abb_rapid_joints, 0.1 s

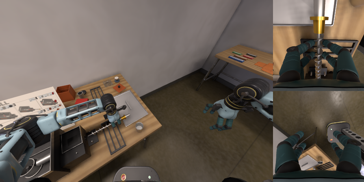R joints -24 76 26 125 -100 99 35, 353 -389 219, 0 0 -100, -99 12 0, 74, tips 19 -45 131, 19 45 131, -19 45 131, -19 -45 131. L joints 51 42 -75 107 -121 87 -86, 410 143 68, 0 1 -100, -86 -51 -1, 17, tips 18 17 131, 19 -16 131, -19 -17 131, -19 17 131. Torso joints 730. Base. Head 0 47. Camera 133 -1 670, 68 0 -73, 0 -100 0
T_ROB_R: MoveAbsJ [-23.6,75.6,26.4,124.7,-99.6,98.9,34.8], vmax, fine, tool0;
T_ROB_R: g_MoveTo 74.4;
T_ROB_R: Set_thumb [18.7,-45.3,131.2];
T_ROB_R: Set_index [18.6,45.3,131.0];
T_ROB_R: Set_middle [-18.6,44.8,130.8];
T_ROB_R: Set_ring [-18.6,-44.8,131.2];
T_ROB_L: MoveAbsJ [50.8,41.8,-75.4,107.2,-121.2,86.9,-86.5], vmax, fine, tool0;
T_ROB_L: g_MoveTo 17.4;
T_ROB_L: Set_thumb [18.5,17.3,130.6];
T_ROB_L: Set_index [18.6,-16.3,130.8];
T_ROB_L: Set_middle [-18.6,-16.5,131.2];
T_ROB_L: Set_ring [-18.6,17.2,131.0];
Set_torso [729.9];
Set_base [0.0,0.0,0.0];
Set_head [0.0,47.0];

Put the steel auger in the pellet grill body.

T_ROB_R: g_MoveTo 74.3;
T_ROB_R: Set_thumb [18.7,-45.1,131.2];
T_ROB_R: Set_index [18.6,45.1,131.0];
T_ROB_R: Set_middle [-18.6,45.1,130.8];
T_ROB_R: Set_ring [-18.6,-45.0,131.2];
T_ROB_L: MoveAbsJ [50.3,42.6,-75.6,107.6,-121.6,86.3,-86.4], vmax, fine, tool0;
T_ROB_L: g_MoveTo 2.4;
T_ROB_L: Set_thumb [18.5,3.1,125.4];
T_ROB_L: Set_index [18.6,7.4,119.0];
T_ROB_L: Set_middle [-18.6,8.2,119.3];
T_ROB_L: Set_ring [-18.6,-6.6,119.3];
Set_base [0.0,0.1,0.0];
